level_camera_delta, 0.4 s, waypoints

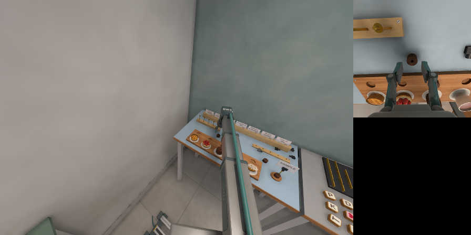R 374 740 725, 0 100 -1, 79 0 -62, 44. Base. Camera 794, 0 62 78, 100 0 0

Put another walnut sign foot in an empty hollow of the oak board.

R500530501500500500500 B500500500
